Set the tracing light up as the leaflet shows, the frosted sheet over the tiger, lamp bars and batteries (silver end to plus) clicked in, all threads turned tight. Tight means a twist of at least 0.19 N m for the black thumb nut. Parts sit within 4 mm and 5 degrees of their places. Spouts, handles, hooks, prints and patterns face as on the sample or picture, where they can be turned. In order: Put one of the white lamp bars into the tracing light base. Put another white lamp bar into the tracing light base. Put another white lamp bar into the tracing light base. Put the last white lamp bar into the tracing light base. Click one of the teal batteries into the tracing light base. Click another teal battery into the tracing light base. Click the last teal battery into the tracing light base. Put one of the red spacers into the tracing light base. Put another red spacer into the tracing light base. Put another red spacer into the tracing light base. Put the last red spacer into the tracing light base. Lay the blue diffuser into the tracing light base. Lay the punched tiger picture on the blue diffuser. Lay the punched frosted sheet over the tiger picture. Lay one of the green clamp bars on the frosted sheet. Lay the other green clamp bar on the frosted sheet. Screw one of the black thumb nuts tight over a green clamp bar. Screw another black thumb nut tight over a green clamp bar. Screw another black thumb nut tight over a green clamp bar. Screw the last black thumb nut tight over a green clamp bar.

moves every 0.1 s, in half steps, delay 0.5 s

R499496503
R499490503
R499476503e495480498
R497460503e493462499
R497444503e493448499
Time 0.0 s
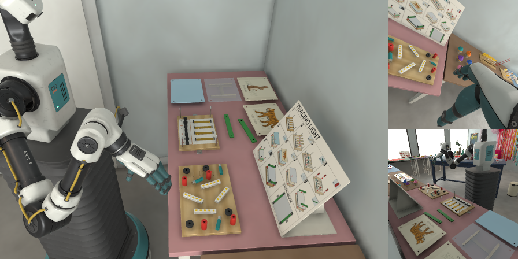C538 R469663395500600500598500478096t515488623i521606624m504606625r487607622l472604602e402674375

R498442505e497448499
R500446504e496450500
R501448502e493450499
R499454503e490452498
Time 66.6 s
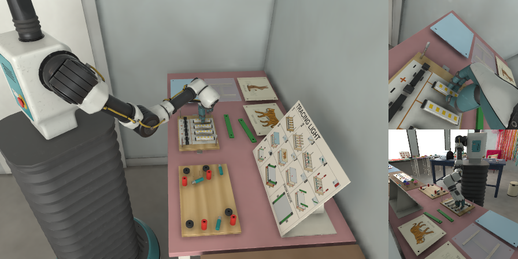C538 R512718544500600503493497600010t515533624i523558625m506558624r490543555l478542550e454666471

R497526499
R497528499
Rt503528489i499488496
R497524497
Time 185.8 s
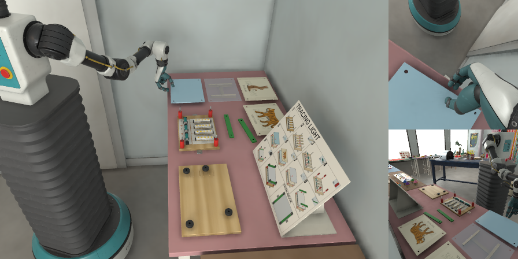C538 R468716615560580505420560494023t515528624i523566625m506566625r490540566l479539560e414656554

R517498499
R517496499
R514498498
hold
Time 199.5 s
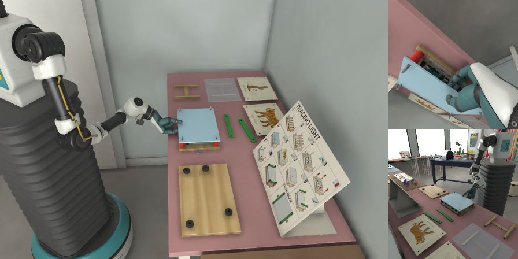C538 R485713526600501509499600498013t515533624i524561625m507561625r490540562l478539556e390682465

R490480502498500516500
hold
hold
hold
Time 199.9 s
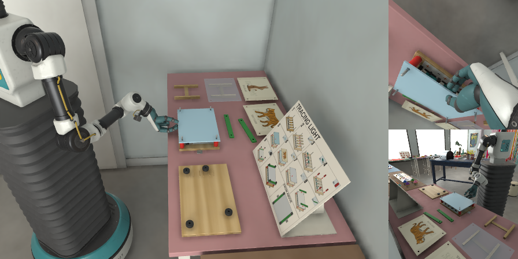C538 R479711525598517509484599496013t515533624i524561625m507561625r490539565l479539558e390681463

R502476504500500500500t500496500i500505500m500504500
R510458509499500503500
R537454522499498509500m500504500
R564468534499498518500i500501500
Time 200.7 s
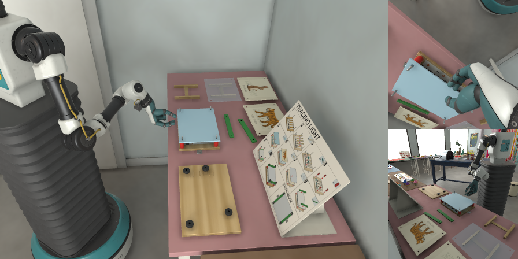C538 R480703526595529510472596495021t515529624i524565625m507565625r490540566l479539560e398680464

R586490547498496522500
R568492539498498520500
R540494523
R513496510
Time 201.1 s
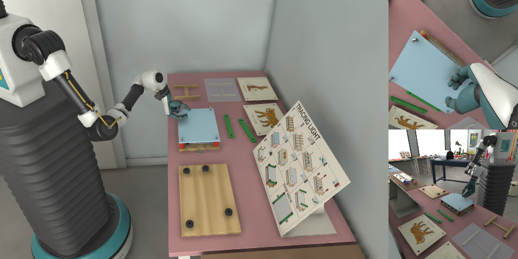C538 R499700536589545511456590494022t515529624i524565625m507566625r490540566l479539560e419674477

hold
hold
hold
hold
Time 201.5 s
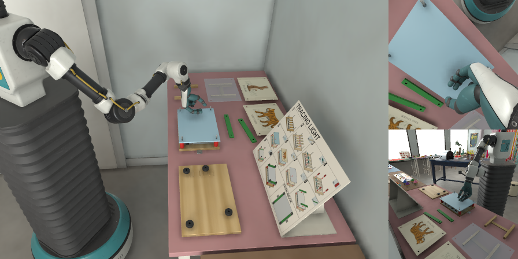C538 R513700544582556511444583492022t515529624i524565625m507566625r490540566l479539560e430667493

hold
R497498499
hold
hold
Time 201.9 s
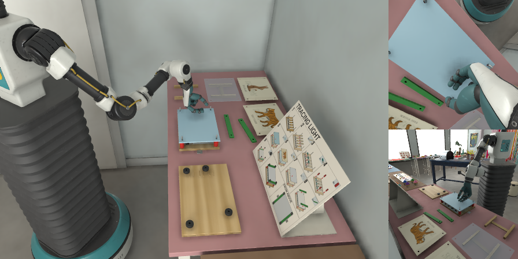C538 R513700544582556512444583492022t515529624i524565625m507566625r490540566l479539560e430667493

hold
B502497500
B507490500
B516478500
B524467500
R510506502 B531457500
B535451500
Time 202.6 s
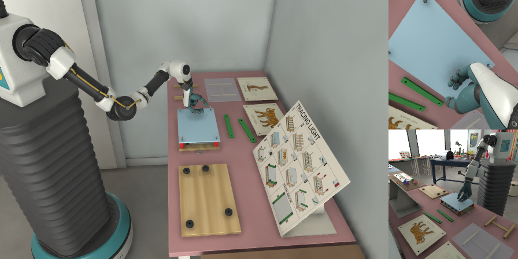C538 R513700543582556512445583492022t515529624i524565625m507566625r490540566l479539560e430667493

B537448501
B538447501
B535451500
B531456500
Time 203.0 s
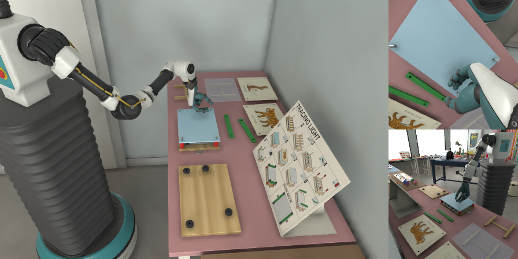C538 R524699544582556512445583492022t515529624i524565625m507566625r490540566l479539560e445667495

B526464500
B519474500
B510486500
hold
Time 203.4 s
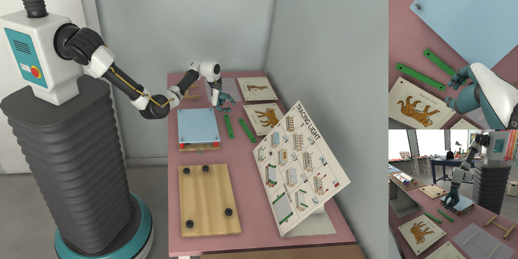C538 R552701547582556512444583492022t515529624i524565625m507566625r490540566l479539560e471667497

hold
hold
hold
hold
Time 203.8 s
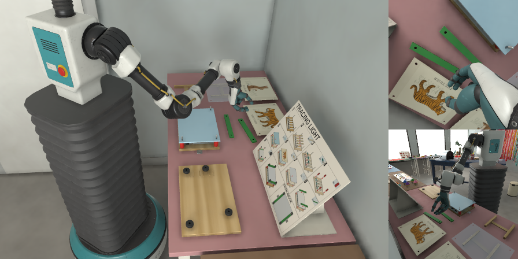C538 R569701549582556512444583492022t515529624i524565625m507566625r490540566l479539560e485668498

hold
hold
hold
hold
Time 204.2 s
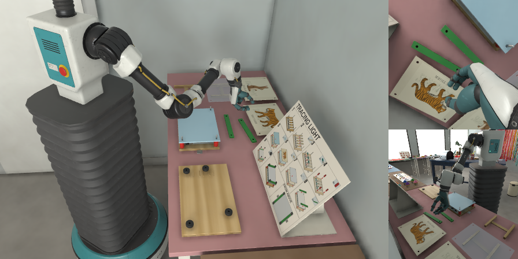C538 R567699548582556512445583492022t515529624i524565625m507566625r490540566l479539560e485668498

hold
hold
R499514498499500513500
R501530497495500526500
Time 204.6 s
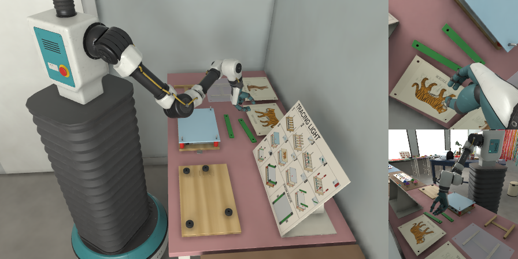C538 R569700549582556512444583492022t515529624i524565625m507566625r490540566l479539560e485667498

R503538497495500535500
R501538497495500535500
R501536497496500532500
R499532498496500528500
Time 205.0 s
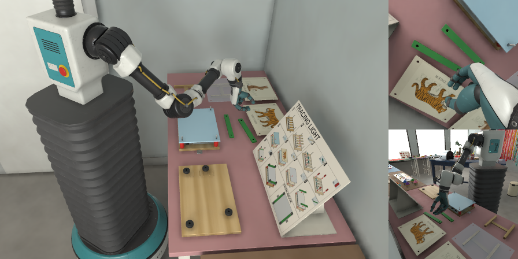C538 R569700549582556512445583492022t515529624i524565625m507566625r490540566l479539560e485667498

R497516499498500516500
R497504499
hold
R497494499500500500500
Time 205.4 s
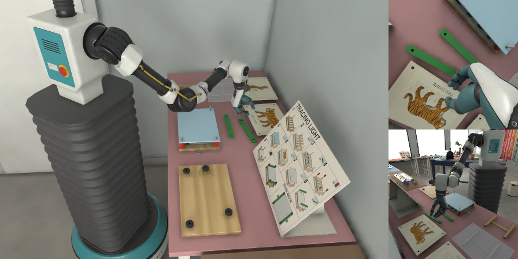C538 R569708548569571510429570490022t515529624i524565625m507566625r490540566l479539560e489663504

R497494499
hold
R498502501
R499510503
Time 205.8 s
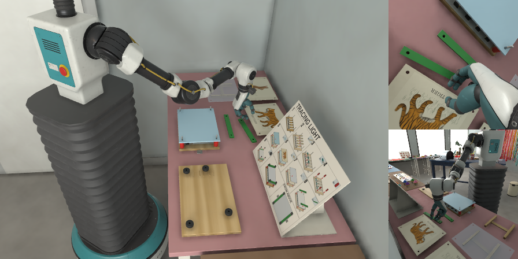C538 R569713548560580508421560489022t515529624i524565625m507566625r490540566l479539560e492659510

R502516504
R505514502
R512510502
R518502501
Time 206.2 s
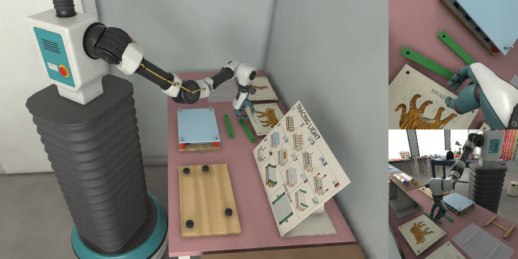C538 R569713548559580508421560489022t515529624i524565625m507566625r490540566l479539560e492659511

R523498503
R520496502
R517496504
R516494502500500500500
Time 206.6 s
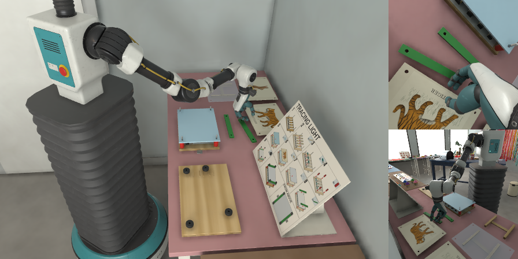C538 R570716548559580508421560489022t515529624i524565625m507566625r490540566l479539560e492658513

R518494501
R515494500
Re524416547
Re509470516
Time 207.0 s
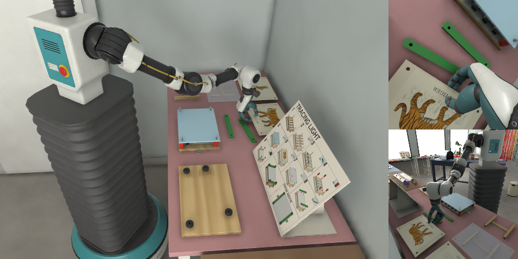C538 R575717549559580508421560489022t515529624i524565625m507566625r490540566l479539560e495651520

R490494496
hold
R491494495
R493494499
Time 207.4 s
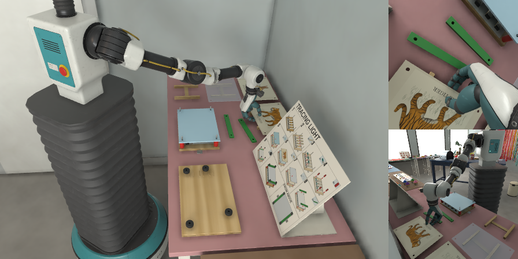C538 R579717549559580508421560489022t515529624i524565625m507566625r490540566l479539560e498642526

hold
R493496499
R492498497
R490502498
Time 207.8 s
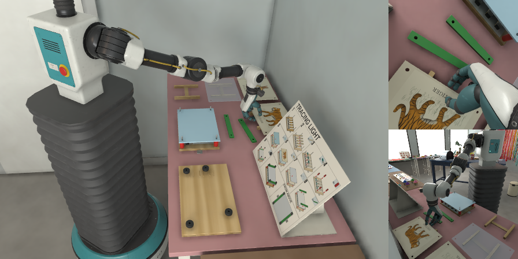C538 R579717550559580508421560489022t515529624i524565625m507566625r490540566l479539560e498642526

R492506497
R496506500e511456526
R496504500e513448527
Re509468516
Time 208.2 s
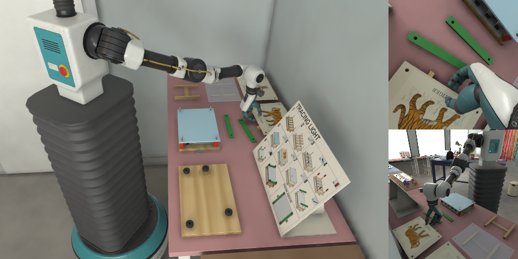C538 R579717550559580508421560489022t515529624i524565625m507566625r490540566l479539560e498642526

Re503490503
Re499500498
Rm500501501e498502496
Re498502496
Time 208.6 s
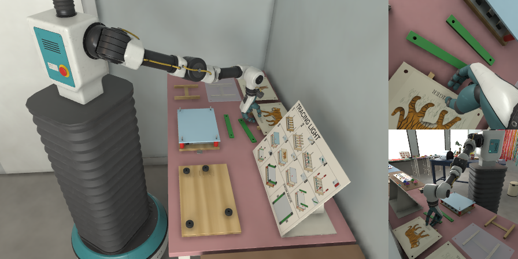C538 R578719550559580508421560489022t515529624i524565625m507566625r490540566l479539560e499637530

Rm500501501e498502496
Re498502496
Rm499502501e498502496
hold
